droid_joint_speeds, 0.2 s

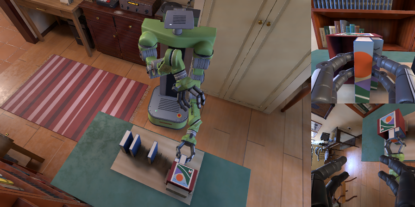R joints -32 80 53 16 148 122 -76, 602 183 433, 55 56 -63, -6 -72 -69, 64, tips 18 -40 147, 18 40 147, -18 40 147, -18 -40 147. L joints 5 -1 56 63 35 -36 76, 772 198 113, 99 -15 0, -15 -99 0, 27, tips 18 22 146, 18 -22 146, -18 -22 146, -18 22 146. Torso joints 422. Base. Camera 1097 122 1199, -51 -14 -85, -24 97 -1

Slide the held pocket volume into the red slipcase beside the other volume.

[0.00, 0.00, 0.00, 0.00, 0.00, 0.00, 0.00, 0.49, 0.000, 0.000, 0.000, 0.000, 0.000, 0.000, 0.000, 0.000, 0.000, 0.000, 0.000, 0.000, -0.04, 0.51, -0.31, -0.37, 0.14, 0.23, -0.29, 0.90, 0.000, 0.000, 0.000, 0.000, 0.000, 0.000, 0.000, 0.000, 0.000, 0.000, 0.000, 0.000, 0.000, 0.000, 0.000, 0.00]
